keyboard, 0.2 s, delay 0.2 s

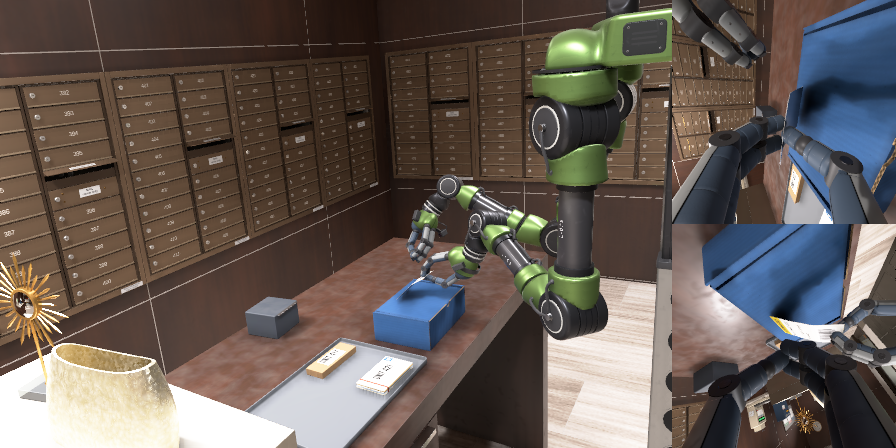R 182 542 1545, -39 71 -59, 59 -30 -75, 0, tips 0 -4 144, 12 5 146, -12 5 146. L 202 563 1435, -75 42 50, 36 91 -23, 0, tips 0 6 144, 12 -6 146, -12 -7 146. Base. Camera 723, -3 26 96, 100 10 0

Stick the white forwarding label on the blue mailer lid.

R> a11 f15 s16 index 0 -1 0 L> d4 f10 s3 k1 l1
